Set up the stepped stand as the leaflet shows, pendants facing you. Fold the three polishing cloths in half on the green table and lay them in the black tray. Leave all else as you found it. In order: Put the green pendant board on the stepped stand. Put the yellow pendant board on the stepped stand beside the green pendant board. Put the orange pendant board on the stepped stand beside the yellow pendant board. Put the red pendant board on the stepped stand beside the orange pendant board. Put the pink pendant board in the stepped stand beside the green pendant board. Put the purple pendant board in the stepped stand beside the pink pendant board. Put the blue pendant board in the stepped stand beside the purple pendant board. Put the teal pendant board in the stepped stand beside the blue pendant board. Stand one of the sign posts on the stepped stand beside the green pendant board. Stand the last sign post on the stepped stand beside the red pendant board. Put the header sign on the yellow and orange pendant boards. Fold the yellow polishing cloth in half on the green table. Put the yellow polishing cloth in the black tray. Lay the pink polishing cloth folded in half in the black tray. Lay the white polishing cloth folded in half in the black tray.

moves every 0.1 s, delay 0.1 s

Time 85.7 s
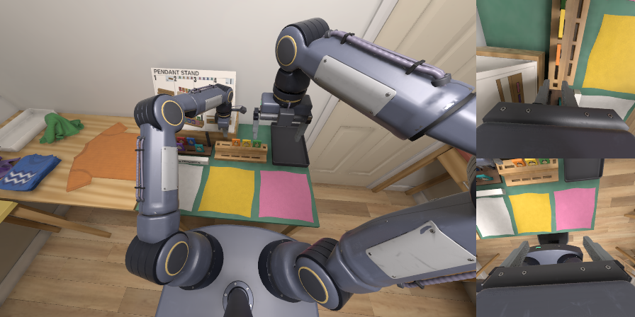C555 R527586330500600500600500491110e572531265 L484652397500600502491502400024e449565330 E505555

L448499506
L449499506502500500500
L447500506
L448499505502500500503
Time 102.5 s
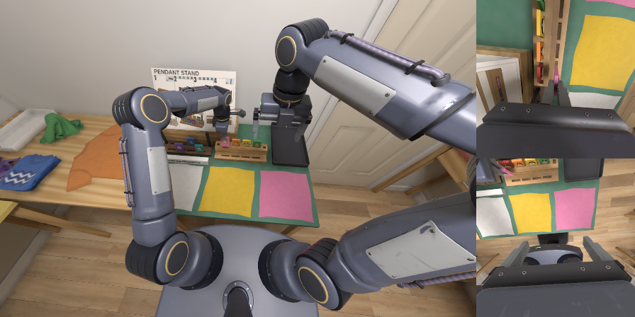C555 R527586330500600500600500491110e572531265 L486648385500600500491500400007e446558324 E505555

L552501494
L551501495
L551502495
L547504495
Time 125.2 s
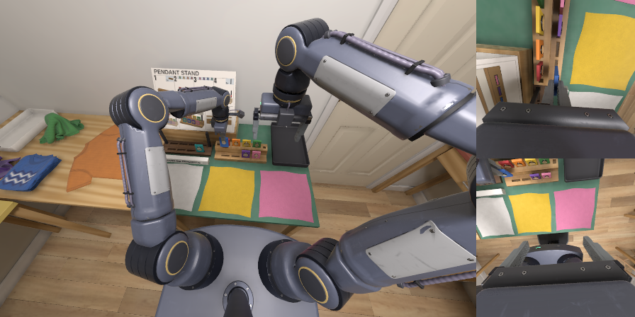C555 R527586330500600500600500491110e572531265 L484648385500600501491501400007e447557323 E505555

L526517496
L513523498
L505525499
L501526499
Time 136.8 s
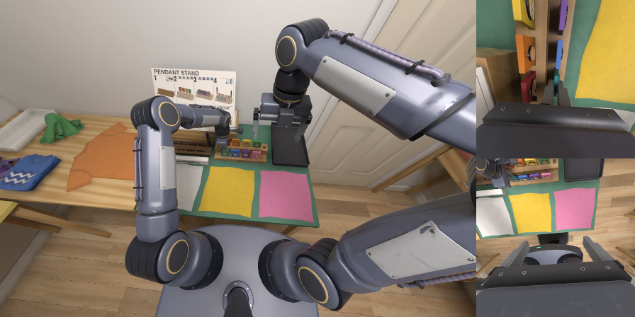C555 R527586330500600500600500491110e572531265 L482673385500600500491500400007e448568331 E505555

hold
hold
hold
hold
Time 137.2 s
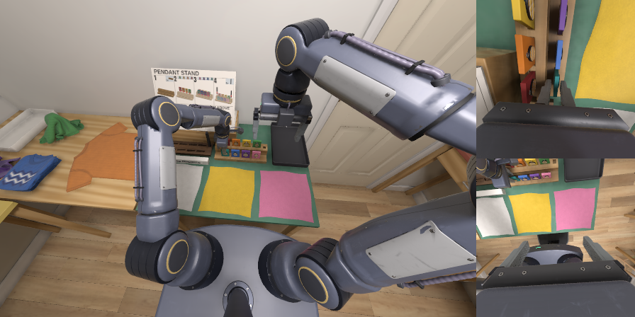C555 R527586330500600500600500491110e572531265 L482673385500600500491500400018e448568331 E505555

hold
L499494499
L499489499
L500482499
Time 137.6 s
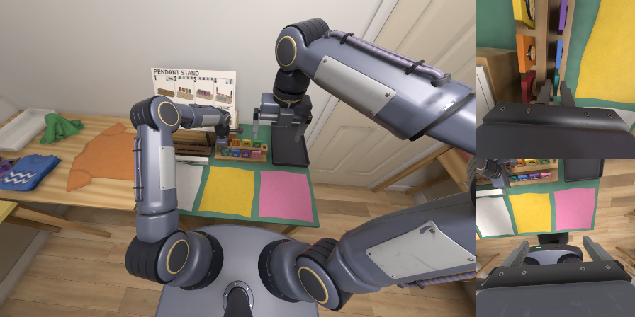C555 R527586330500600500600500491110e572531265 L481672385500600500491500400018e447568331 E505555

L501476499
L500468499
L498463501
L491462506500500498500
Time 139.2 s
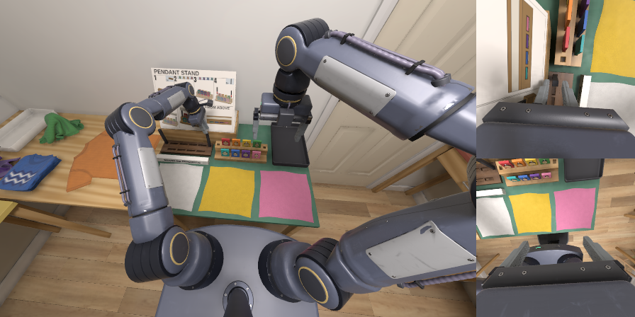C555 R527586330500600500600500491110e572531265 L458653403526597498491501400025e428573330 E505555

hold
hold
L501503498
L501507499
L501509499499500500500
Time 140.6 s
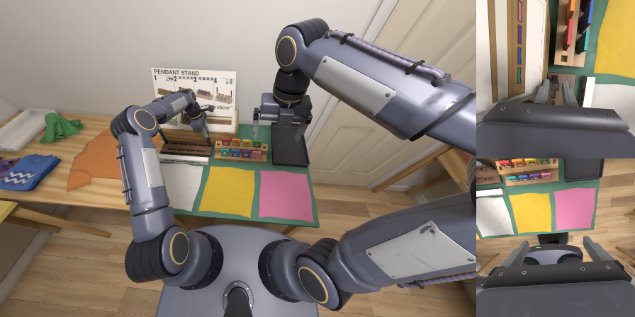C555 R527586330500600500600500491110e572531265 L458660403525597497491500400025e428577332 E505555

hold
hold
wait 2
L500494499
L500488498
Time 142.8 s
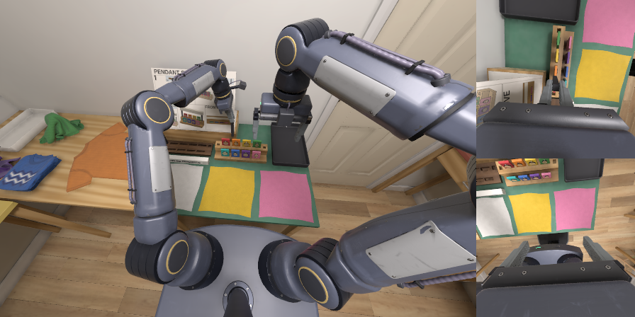C555 R527586330500600500600500491110e572531265 L494628396525597497491499400013e446562327 E505555

L553499493
L553499492
L553500492
L551500493
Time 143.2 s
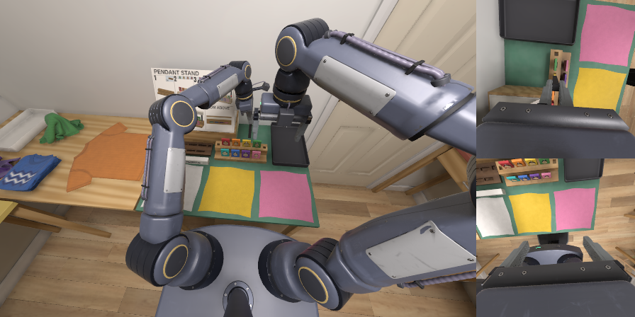C555 R527586330500600500600500491110e572531265 L519628393525597497491499400013e459565329 E505555

L544503494
L534508495
L523516497
L512523498
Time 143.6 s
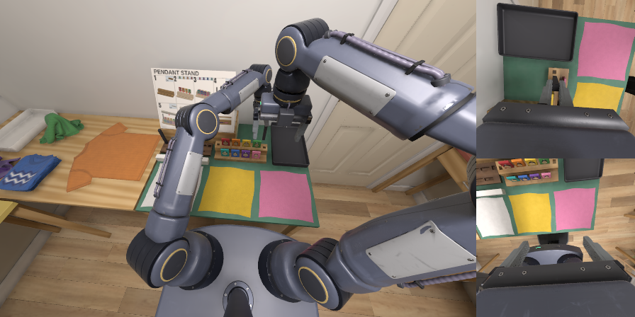C555 R527586330500600500600500491110e572531265 L534629391525597497491499400013e473571330 E505555

L504526499
L500525499
L499520499
L499513499
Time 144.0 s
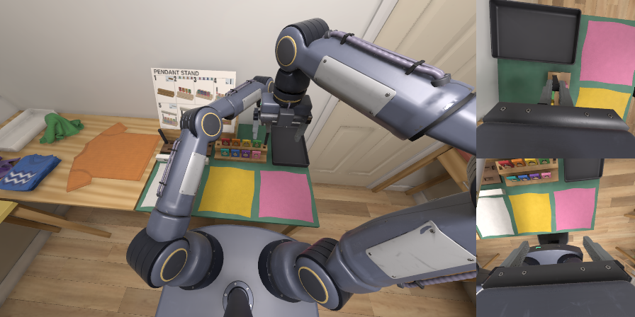C555 R527586330500600500600500491110e572531265 L538641391525597497491499400013e475575331 E505555

L499506499
hold
hold
L499499499
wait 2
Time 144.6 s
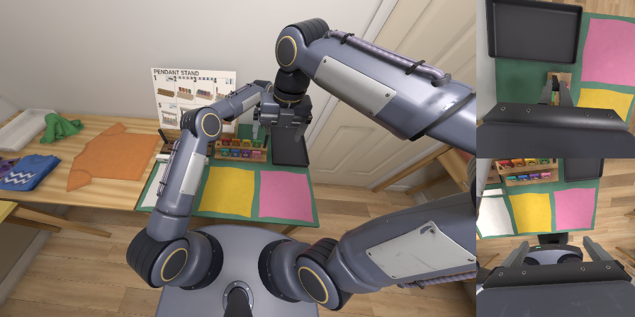C555 R527586330500600500600500491110e572531265 L538644391525597497491500400013e474576332 E505555

L499500499
L499502499
L499504499
L499505499
L499505499
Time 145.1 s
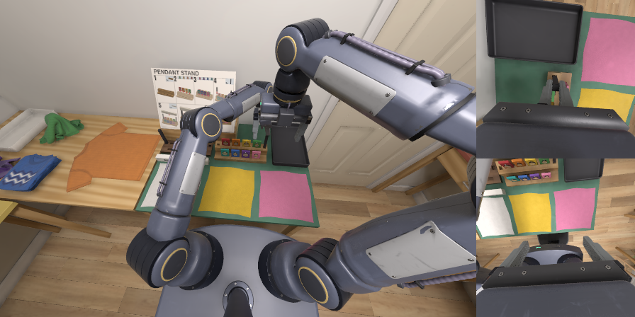C555 R527586330500600500600500491110e572531265 L538645391525597497491500400013e474576332 E505555

L499505499
L499505499
L499505499
L500505499
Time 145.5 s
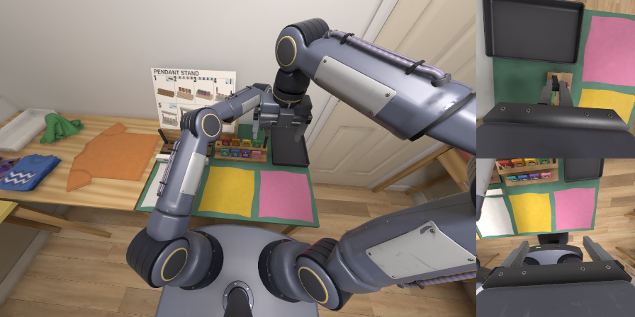C555 R527586330500600500600500491110e572531265 L538647391525597497491500400013e474577333 E505555

L500505499
L500505499
L499504499
L499504499
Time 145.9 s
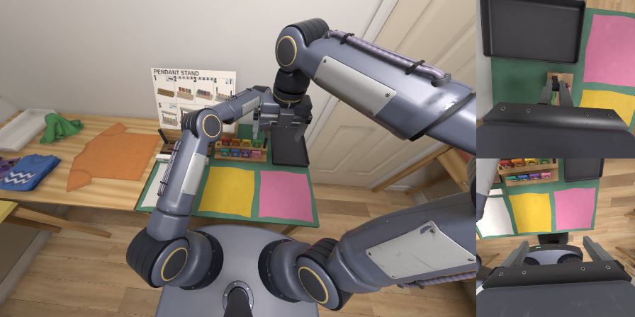C555 R527586330500600500600500491110e572531265 L538650391525597497491500400013e474578333 E505555

L499504499
L500505499
L500505499
L500507499
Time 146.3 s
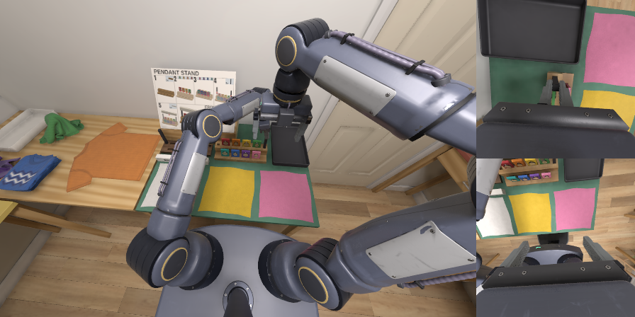C555 R527586330500600500600500491110e572531265 L538651392525597497491499400013e474579333 E505555

L500499499
hold
hold
hold
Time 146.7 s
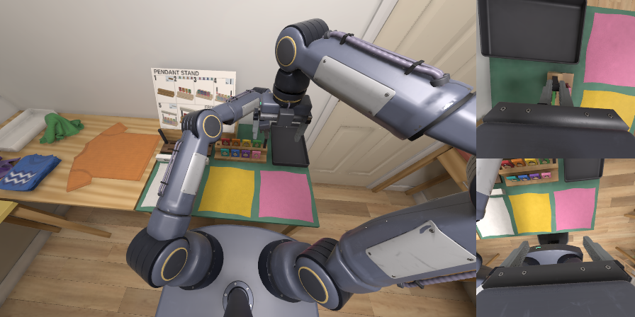C555 R527587330500600500600500491110e572531265 L538651392525597497491499400013e474579333 E505555

hold
hold
L499499499500500500512
hold
hold
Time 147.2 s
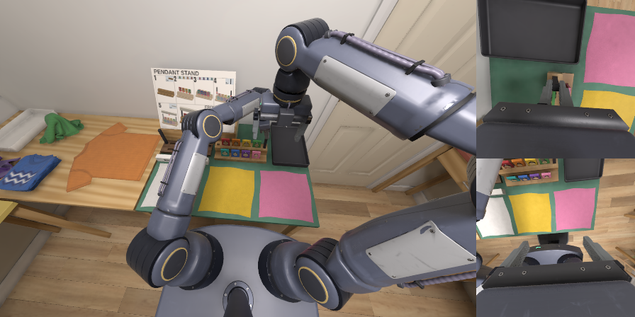C555 R527586330500600500600500491110e572531265 L538651392525597497491500400013e474579333 E505555

hold
hold
hold
L500494498
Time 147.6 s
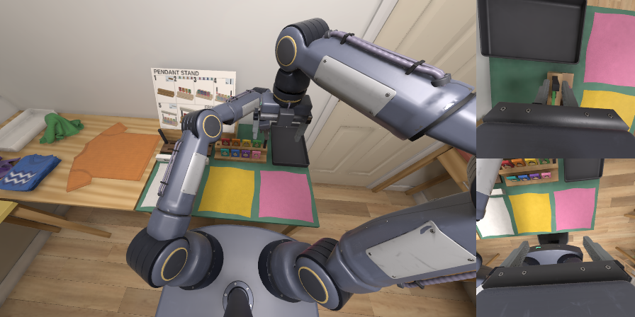C555 R527586330500600500600500491110e572531265 L538651392525597497491500400025e474579333 E505555

L500488498
L499479499
L496475499
L483475501501500502500
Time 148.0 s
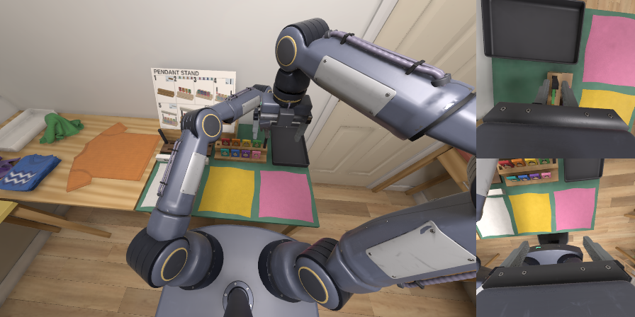C555 R527586330500600500600500491110e572531265 L538648391525597497491500400025e474577332 E505555

L468481502501500505500
L454491504500500507500
L446497505500500508500
L443501506501500508500
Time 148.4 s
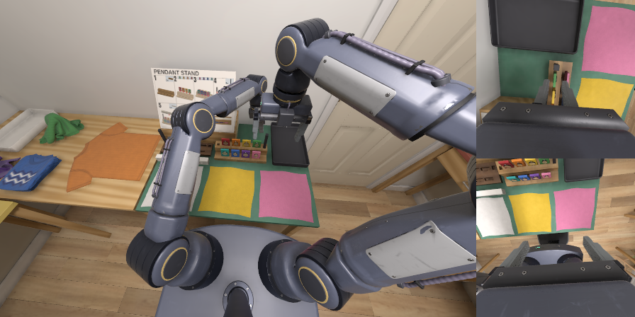C555 R527586330500600500600500491110e572531265 L526639393520598498491500400025e469571331 E505555

L444501505501500509500
L442501505501500509500
L444500505501500509500
L443501505501500509500
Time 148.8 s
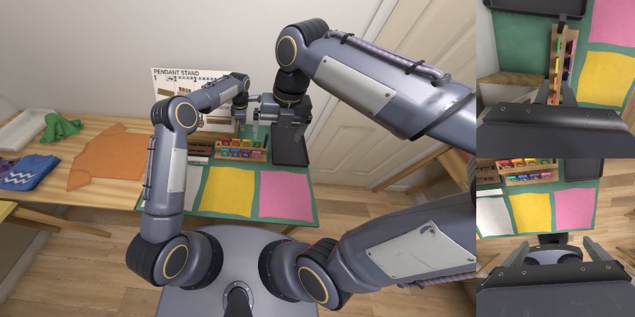C555 R527586330500600500600500491110e572531265 L503640395508600499491500400025e459566329 E505555

L444501505501500509500
L443500505501500509500
L444500505501500509500
L443501505500500509500
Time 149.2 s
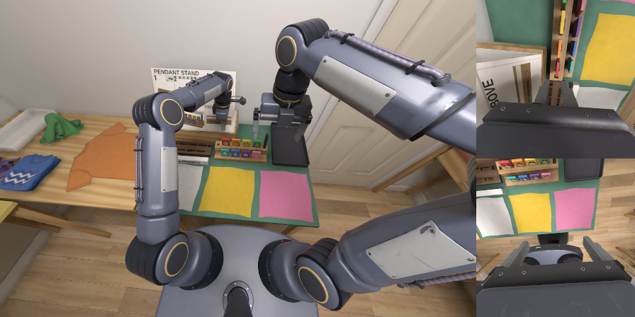C555 R527586330500600500600500491110e572531265 L482640398497600501491500400025e451563328 E505555

L445501505500500509500
L445500506501500509500
L445500505501500509500
L444500505501500509500
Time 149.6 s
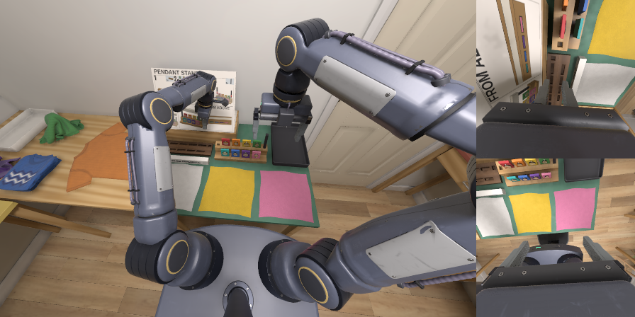C555 R527586330500600500600500491110e572531265 L456641401482598502491500400025e445562327 E505555

L445499505501500508500
L444500506501500508500
L445501506501500508500
L446503506
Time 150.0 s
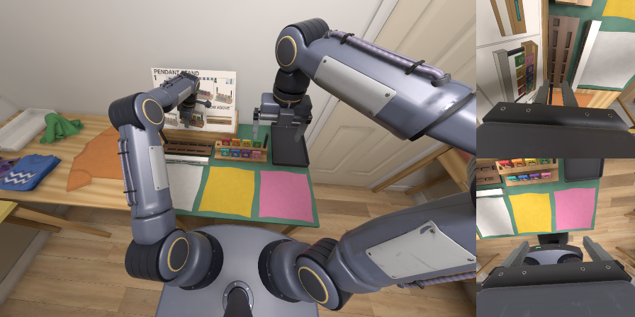C555 R527586330500600500600500491110e572531265 L432641404471596503491500400025e439564327 E505555

L446504506501500502500
L446505506
L448506506
L453507505
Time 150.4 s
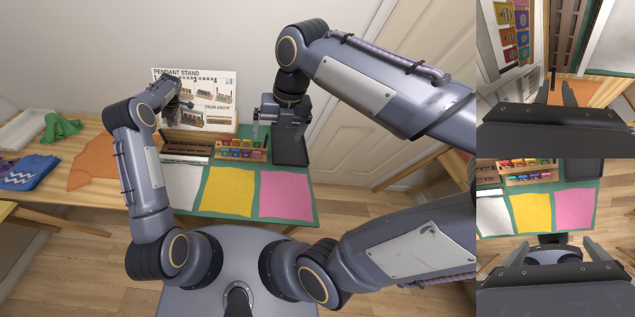C555 R527586330500600500600500491110e572531265 L413643406467594503491500400025e431568328 E505555

L461508504
L472513503
L482519502
L493522501
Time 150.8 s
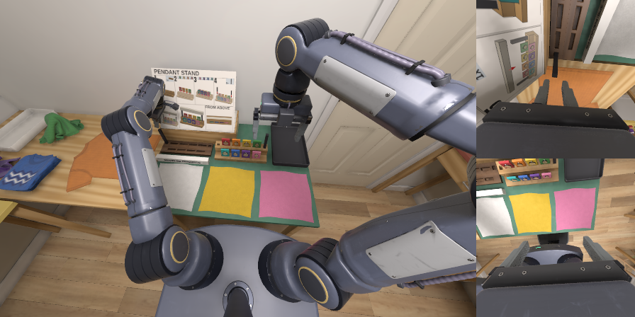C555 R528586330500600500600500491110e572531265 L393648409467594503491500400025e425577331 E505555

L498522499
L501519499
L501514498
L501512499
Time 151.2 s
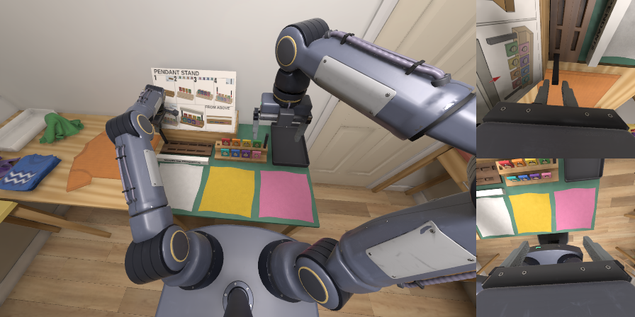C555 R528586330500600500600500491110e572531265 L391657409467594503491500400025e424581332 E505555

L500509499
L500505499
hold
hold
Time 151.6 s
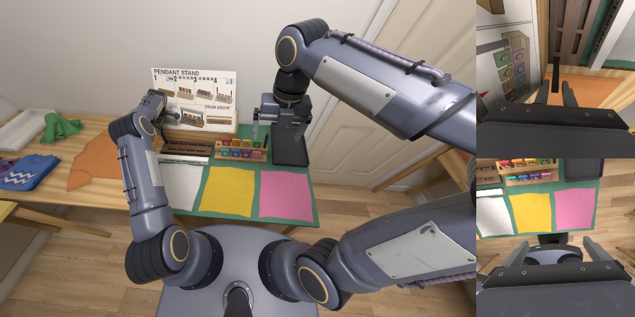C555 R528586330500600500600500491110e572531265 L391661409467594504491501400025e424583333 E505555

L501499499500500500475
hold
hold
hold
hold
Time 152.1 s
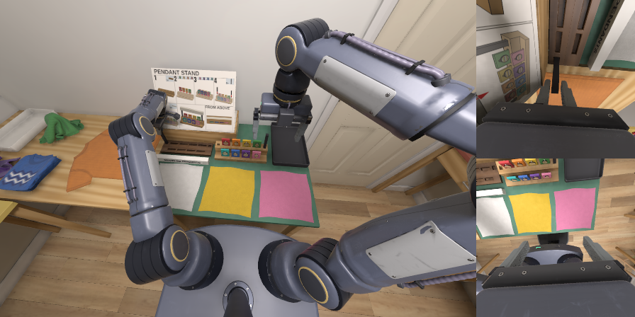C555 R528586330500600500600500491110e572531265 L391661409467594503491500400014e424583333 E505555

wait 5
L501498498
hold
hold
L501499499
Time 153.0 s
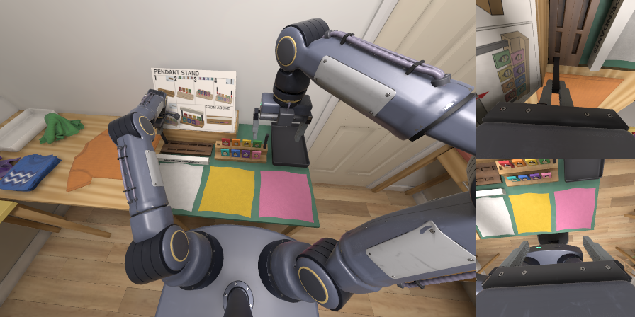C555 R528586330500600500600500491110e572531265 L391661409467594503491500400013e424583333 E505555

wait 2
L501494499
L501489499
L501484499
L502481499
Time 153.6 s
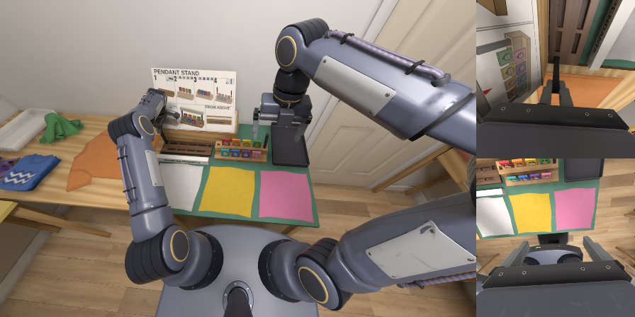C555 R528586330500600500600500491110e572531265 L391659409467594503491500400013e424582333 E505555

L501477498
L502473497
L506467495
L513465493
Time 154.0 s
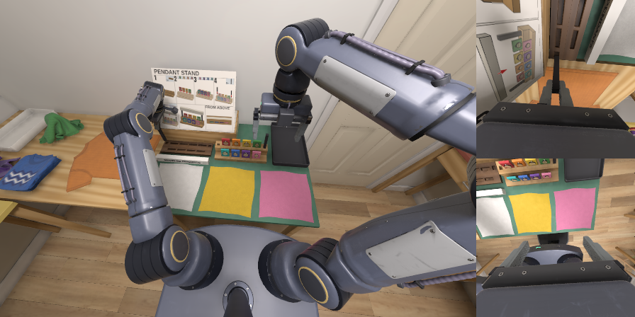C555 R528586330500600500600500491110e572531265 L391650409467594503491500400013e424578331 E505555

L528473492
L543486492
L551495492
L553498492
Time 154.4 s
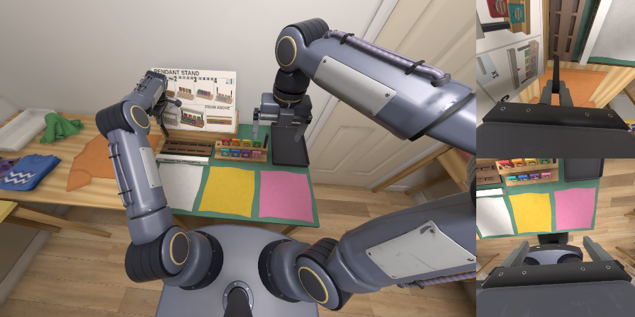C555 R528586330500600500600500491110e572531265 L402640407467594504491501400013e428569328 E505555

L552498492
L552499492
L552499492
L554499492
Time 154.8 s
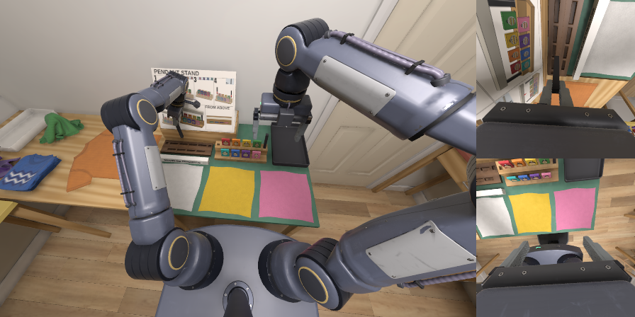C555 R527586330500600500600500491110e572531265 L423640404466594504491501400013e437563326 E505555

L553499493
L554499493
L552499492
L552499492
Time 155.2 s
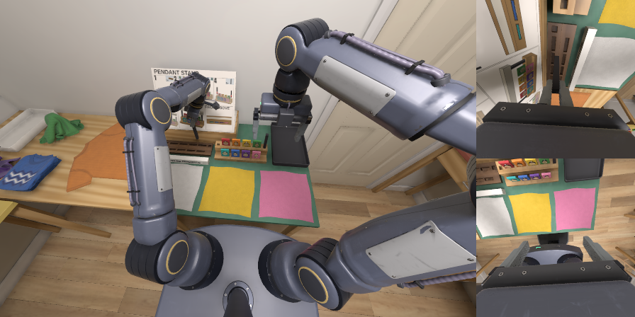C555 R527586330500600500600500491110e572531265 L445640401466594504491501400013e447561326 E505555

L545499493
L541500494
L532504495
L522508496
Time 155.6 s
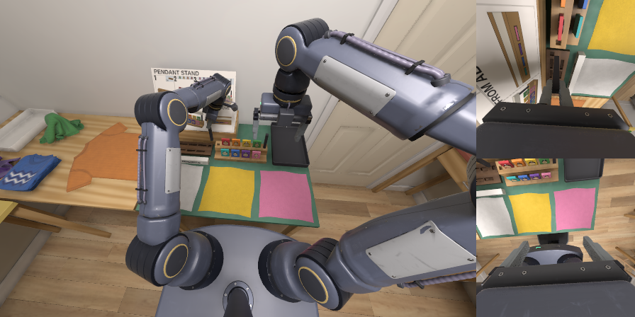C555 R527586330500600500600500491110e572531265 L465640398467594504491501400013e456561327 E505555

L511510498
L504510499
L500506499
hold
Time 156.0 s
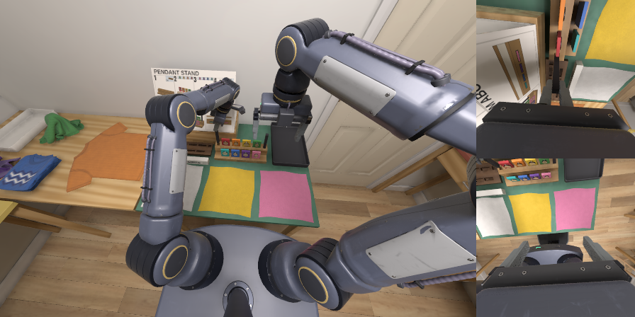C555 R527586330500600500600500491110e572531265 L472644397467594503491500400013e460563328 E505555

hold
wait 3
L499500499
hold
hold
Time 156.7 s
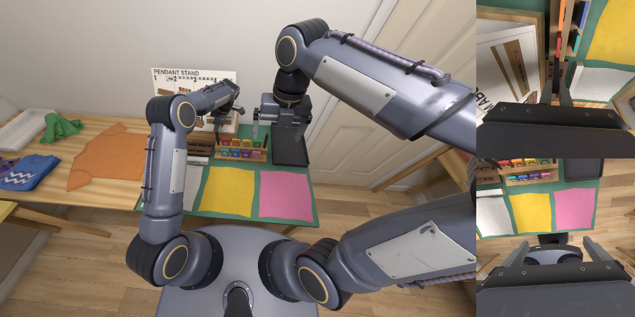C555 R527586330500600500600500491110e572531265 L471644398467594503491500400013e460564328 E505555

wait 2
L500501499
L500504499
L499505499
L499505499
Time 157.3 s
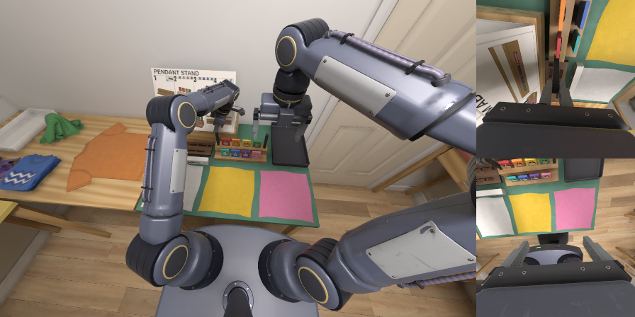C555 R527586330500600500600500491110e572531265 L471646398467594503491500400013e460564328 E505555

L500505498
L500505498
L500505499
L500505499e498505504
